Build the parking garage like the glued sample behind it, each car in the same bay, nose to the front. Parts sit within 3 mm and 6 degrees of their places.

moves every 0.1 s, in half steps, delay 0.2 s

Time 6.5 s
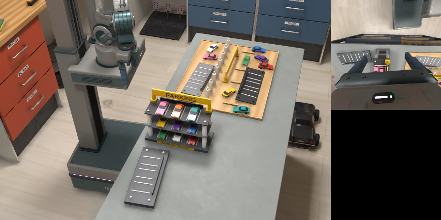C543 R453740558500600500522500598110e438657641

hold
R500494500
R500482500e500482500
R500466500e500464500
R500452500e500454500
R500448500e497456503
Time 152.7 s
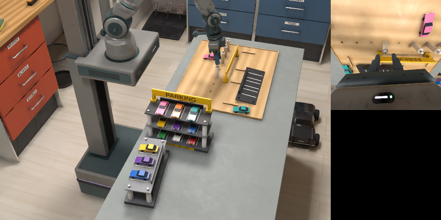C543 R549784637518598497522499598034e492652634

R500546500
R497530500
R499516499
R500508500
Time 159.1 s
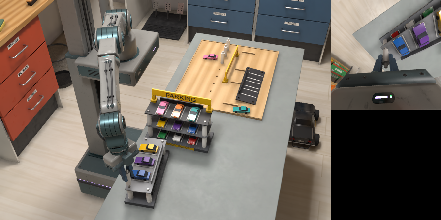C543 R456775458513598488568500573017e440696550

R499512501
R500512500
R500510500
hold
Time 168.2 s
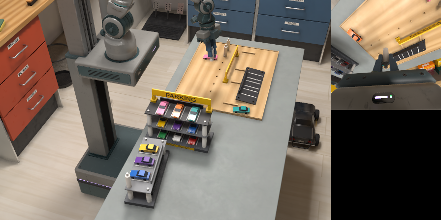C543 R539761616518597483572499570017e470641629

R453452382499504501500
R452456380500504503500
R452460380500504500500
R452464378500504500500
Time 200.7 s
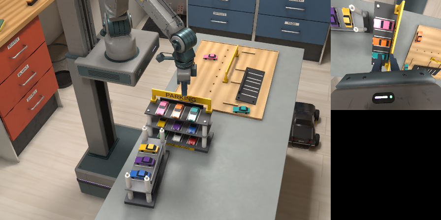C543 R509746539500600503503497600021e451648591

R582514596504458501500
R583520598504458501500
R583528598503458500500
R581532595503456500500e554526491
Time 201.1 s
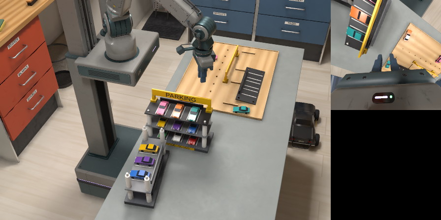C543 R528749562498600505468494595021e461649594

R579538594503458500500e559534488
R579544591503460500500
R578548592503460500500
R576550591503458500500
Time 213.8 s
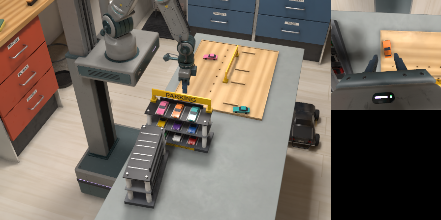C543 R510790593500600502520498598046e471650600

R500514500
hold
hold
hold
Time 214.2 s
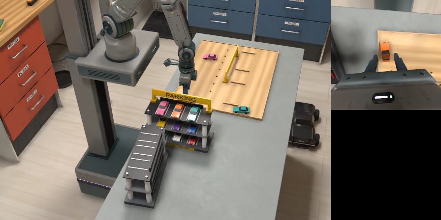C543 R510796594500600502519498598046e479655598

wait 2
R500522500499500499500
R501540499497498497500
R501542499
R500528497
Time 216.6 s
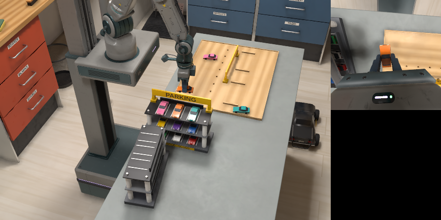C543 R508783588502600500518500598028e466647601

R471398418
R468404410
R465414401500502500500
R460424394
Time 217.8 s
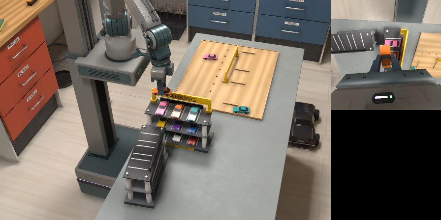C543 R484740527501600500520500598028e441645594

R454540380
R457550386
R465560404499502501500
R474564427
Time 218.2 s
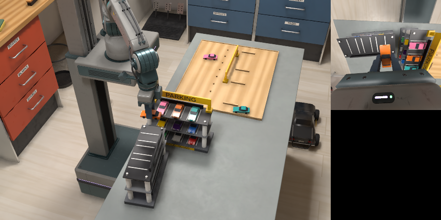C543 R474745501501600500521500598028e439657577

R485558455
R494546480
R500528494
R501514501
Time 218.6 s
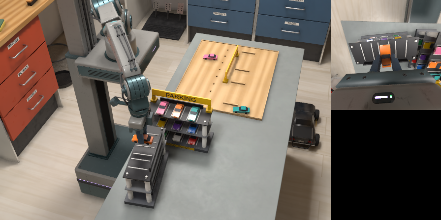C543 R468758485501600500522500598028e439671564

hold
R500500500
hold
hold
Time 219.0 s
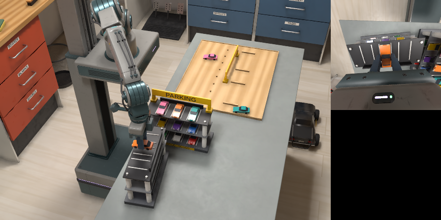C543 R468762485501600500522500598028e439672562

hold
R501516501499498499500
R501530501
R500530500
R499520499
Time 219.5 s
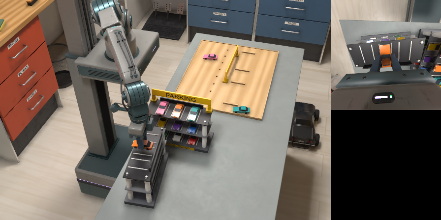C543 R468763485501600499521501598028e439673562

R500512500
R500506500
R500502500
hold
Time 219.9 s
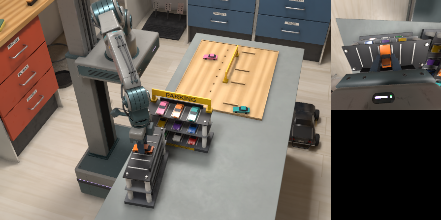C543 R468768485501600499521501598028e439674561

hold
R500502500499500499515
R500502500499500499514e490502499
hold
hold
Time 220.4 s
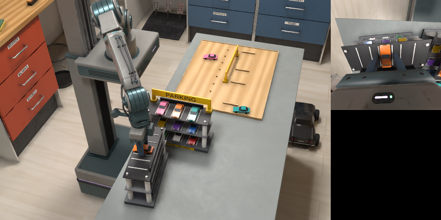C543 R468768484502600499521501598043e439674561

hold
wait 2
R501482501
R506464506
R523452522
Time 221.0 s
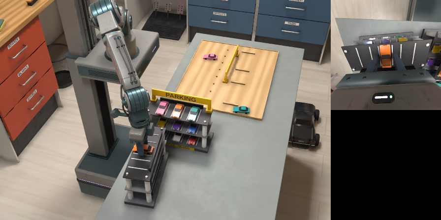C543 R468768484502600498521501598042e438675561

R544454540
R569454558501500501500
R584458574501498501505
R593460582
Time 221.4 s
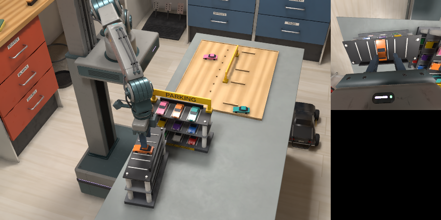C543 R472760489502600498521501598042e439669565

R595460584501500499504
R595462584503500500500
R595464584
R596466585
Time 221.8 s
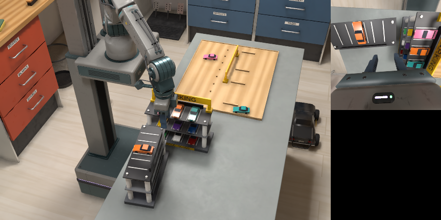C543 R491751504502600499520501598047e447660575

R596470585500498500500
R596480585e536488529
R599490585e537494522
R599506585
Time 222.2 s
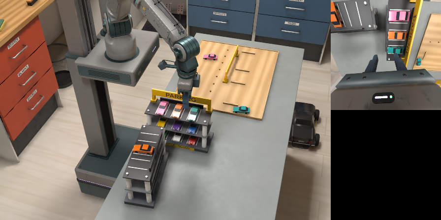C543 R511744522501600499520500598046e455654583

R599520585
R593538582501498501500
R589550578
R584564574
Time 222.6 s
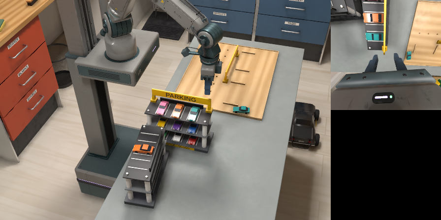C543 R531745540501600500519500598046e464654588

R582574571
R577584567
R573590563
R566596558500498500500
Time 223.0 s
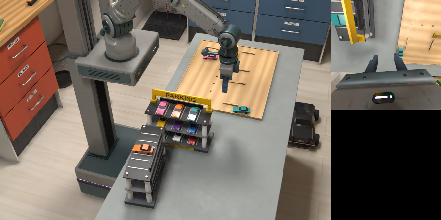C543 R549758555500600500519500598046e478660589

R560600556
R550602546
R540598536
R526578522e534550494
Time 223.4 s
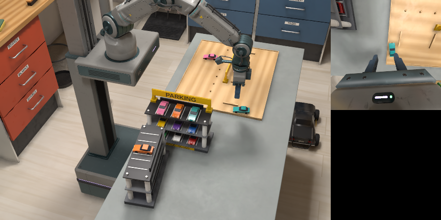C543 R564777567500600501518499598046e493672589

R513552510e518534493
R504526501
R500514500
hold
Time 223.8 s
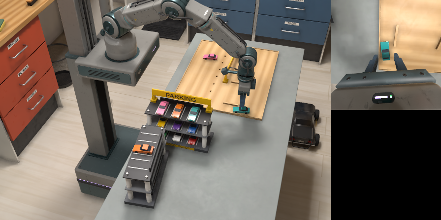C543 R570794573500600501518499598046e501682589

hold
hold
hold
hold
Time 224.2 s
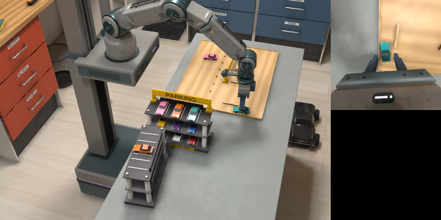C543 R570796573500600501518499598046e502683589

R500520500499498499500
R499540499
R499542499501498499500
R501526499501498499500
R500514500
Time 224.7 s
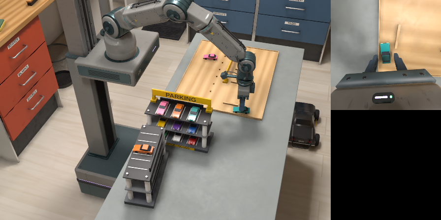C543 R570800573501600500517500599046e503685588

R500508500
R500504500
hold
R500500500500500500460
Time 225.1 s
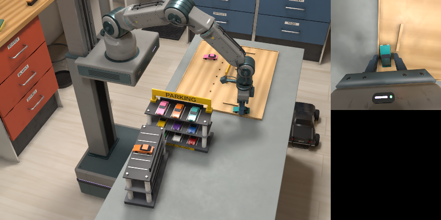C543 R570804572501600501516499599046e504688587

R500500500500500500460
R500500500500500500460
R500498500500500500490
R500498500500500500490
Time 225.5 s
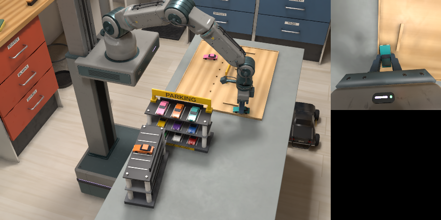C543 R570804572502600501516499599028e504688587

R500498500500500500490
hold
hold
R500500500
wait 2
R499480499
R496456496
R486420486
R474396475
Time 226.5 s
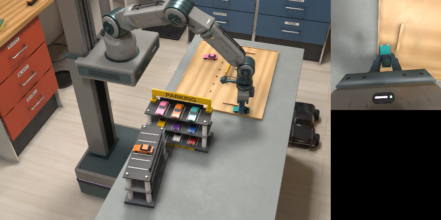C543 R570803572501600501516499599028e503687587

R464380462
R454382455500502500500
R447388448
R440394441
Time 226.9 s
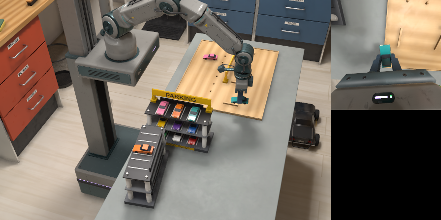C543 R565783568502600500516499599028e494675588

R434400433
R430408429500502503500e433462491
R425416425
R421424420
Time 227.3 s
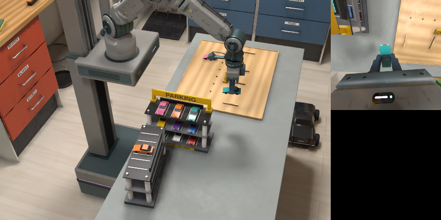C543 R553761556502600500517500599028e480662588

R417434416
R412444412500502500500
R408456408
R407466407
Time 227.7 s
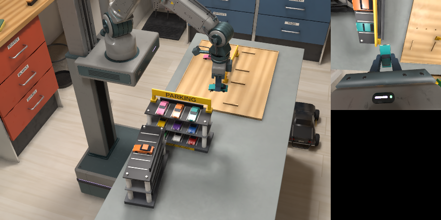C543 R536744540501600500518500598028e467656586

R405478405
R405490405500502500500
R404502404
R404510404499502501500e461530454
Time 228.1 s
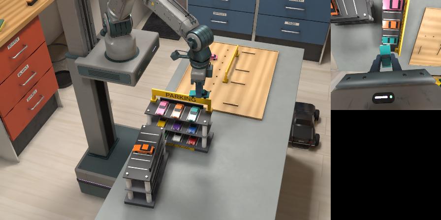C543 R517737520502600500518500598028e458656582

R404518404
R405526405
R407532407500502500500
R408536408
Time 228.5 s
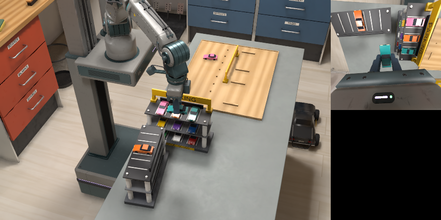C543 R497738501501600500520500598028e450662573

R410542409
R413548415
R428556430497502500500
R444560446
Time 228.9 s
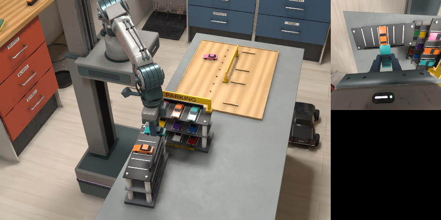C543 R477746481501600500520500598028e444674562

R467556465
R484546482
R496528496
R500514500500500500500
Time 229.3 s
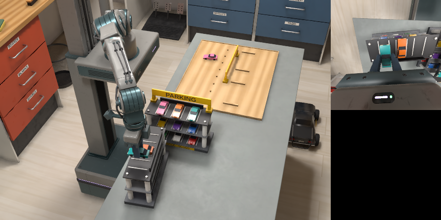C543 R465758470501600499521501598028e441686554

hold
hold
hold
hold
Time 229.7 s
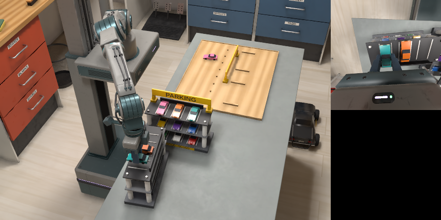C543 R464762469501600499521501598028e441689553

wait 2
R499514501
R499528501
R497530503
R499520501
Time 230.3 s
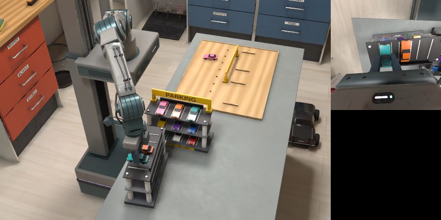C543 R464763469501600499521501598028e440689553

R499510501
R501506501
hold
R500502500
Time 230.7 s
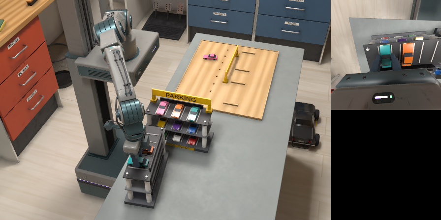C543 R464767469501600499521501598028e440690552

R500500500
hold
hold
R500500500500500500514
hold
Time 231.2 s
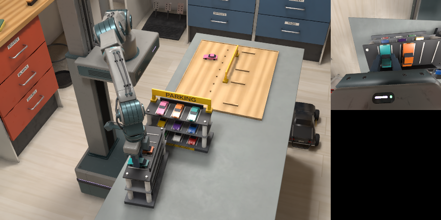C543 R464768469501600499521501598028e440690552

hold
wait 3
R500482503
R503462508
R510448532
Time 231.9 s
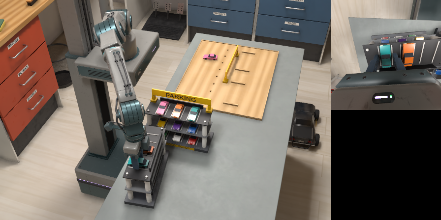C543 R464768469501600499521501598042e440690552

R522446561
R532450587e489406557
R540460606501500499505
R543470617
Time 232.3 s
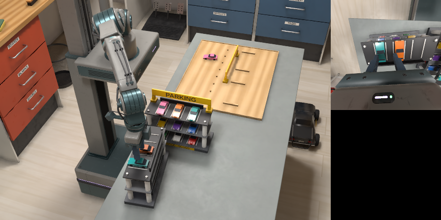C543 R466759475501600499521501598042e440680558

R544476624
R547480627501498501500
R547482627
R547484627
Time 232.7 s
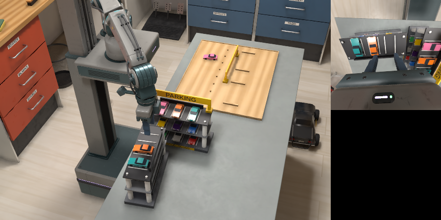C543 R475752498502600499521501598047e439661573

R547486627
R547490627503500500503
R547494627
R548498628501500499496e507466568
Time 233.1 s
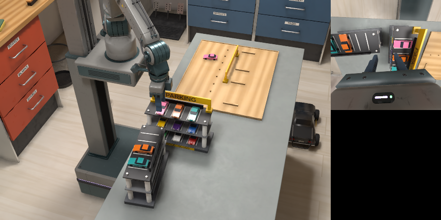C543 R485749525501600499520501598047e442648590

R547500627
R546504625
R548508625
R548512625501500501500
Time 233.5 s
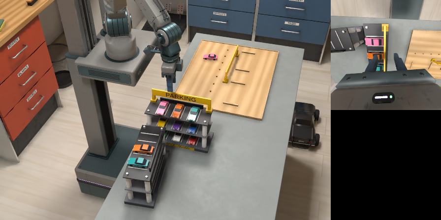C543 R495748551502600499520500598046e444640604

R548514625
R547518624
R547524624
R547528624
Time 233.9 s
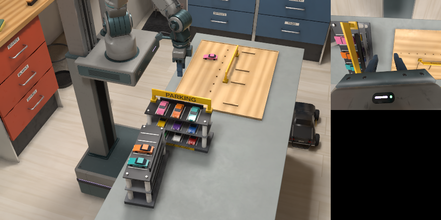C543 R505751577501600500521500598046e448637616

R547530624
R546534622
R546536620501498499500e549514492
R546540620
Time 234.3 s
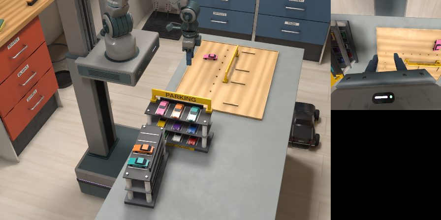C543 R515756603501600500521500598046e453637620

R546542620
R546544620
R546546620
R544548618
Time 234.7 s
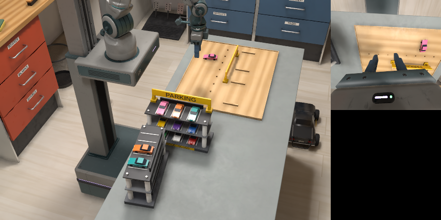C543 R525764628501600500520499598046e466641620

R544550618
R543554614
R543558608500498500500
R537566597e579558554
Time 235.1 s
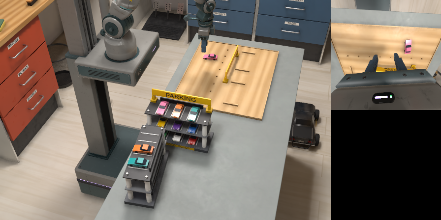C543 R534775653501600501520499598046e484648626

R531572580
R518566548
R507550521
R501528504
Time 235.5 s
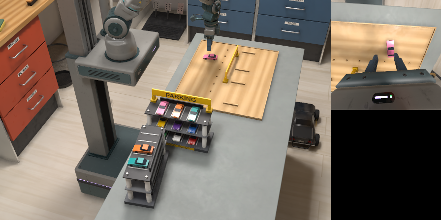C543 R542788673500600501519499598046e501660638

R501512501
R501504499
hold
hold
